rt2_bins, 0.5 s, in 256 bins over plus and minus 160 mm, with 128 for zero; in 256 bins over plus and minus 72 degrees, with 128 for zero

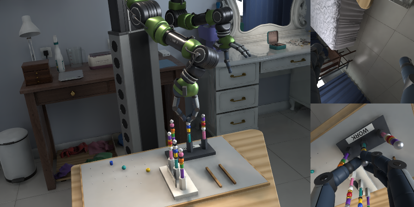R 602 -246 170, -1 0 -100, 72 69 -1, 0, tips 0 -10 145, 12 5 146, -12 9 147. L 438 224 246, 66 0 -76, -75 6 -65, 126, tips 0 75 145, 12 -74 147, -12 -74 147. Base. Camera 1453 -957 670, -77 52 -37, 59 81 -9

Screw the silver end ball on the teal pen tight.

0 128 128 128 128 128 128 212 128 117 131 128 141 130 128 141 129 128 128 128 128 128 128 0 128 128 128 128 128 128 128 128 128 128 128 128
